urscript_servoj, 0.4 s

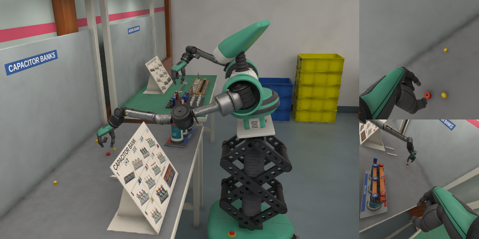R joints 60 81 -26 118 100 -77 -4, 449 -278 281, 1 1 -100, 76 64 2, 17, tips 15 25 124, 15 69 126, 6 44 74, -10 40 66, -21 39 59. L joints 78 19 -57 41 44 -57 25, 755 218 58, 0 -2 -100, -100 -9 0, 21, tips 15 -22 124, 15 -72 125, 6 -43 75, -10 -40 66, -21 -39 59. Torso joints 213. Base. Camera 85 1673 784, 17 -92 -36, -98 -17 -3
servoj([1.0489, 1.4177, -0.4512, 2.0678, 1.7500, -1.3406, -0.0727]) # right
rq_move(211) # right
set_thumb([0.015, 0.025, 0.124]) # right
set_index([0.015, 0.069, 0.126]) # right
set_middle([0.006, 0.044, 0.074]) # right
set_ring([-0.010, 0.040, 0.066]) # right
set_little([-0.021, 0.039, 0.059]) # right
servoj([1.3678, 0.3325, -0.9892, 0.7178, 0.7640, -0.9890, 0.4420]) # left
rq_move(200) # left
set_thumb([0.015, -0.022, 0.124]) # left
set_index([0.015, -0.072, 0.125]) # left
set_middle([0.006, -0.043, 0.075]) # left
set_ring([-0.010, -0.040, 0.066]) # left
set_little([-0.021, -0.039, 0.059]) # left
set_torso([0.213])
set_base([0.000, 0.000, 0.0000])

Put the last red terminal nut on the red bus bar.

rq_move(210) # right
set_thumb([0.015, 0.024, 0.124]) # right
set_index([0.015, 0.068, 0.126]) # right
set_little([-0.022, 0.040, 0.059]) # right
servoj([1.3493, 0.3444, -0.9915, 0.7390, 0.7526, -0.9745, 0.4562]) # left
set_ring([-0.010, -0.041, 0.066]) # left
set_base([0.000, 0.000, -0.0004])
